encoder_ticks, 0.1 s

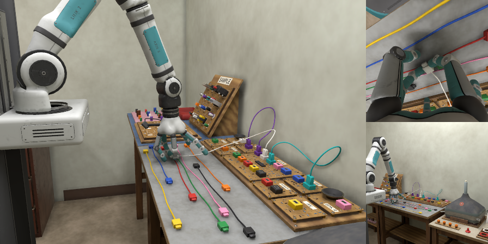R joints -16 28 129 -1 20 6, 455 113 17, 6 1 -100, 98 19 6, 158, tips 0 -36 147, 15 -3 142, 69 94 130, -69 95 129, -15 -1 142. Torso joints 622. Base. Camera 237 -888 373, 24 95 -22, 97 -24 0
1864,2361,3517,2032,2272,2122,158,0,-36,147,15,-3,142,69,94,130,-69,95,129,-15,-1,142,622,0,0,2048

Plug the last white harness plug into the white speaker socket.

1864,2340,3529,2027,2277,2129,158,0,-36,146,-4,-1,129,69,95,130,-69,94,130,4,-2,130,622,0,0,2048
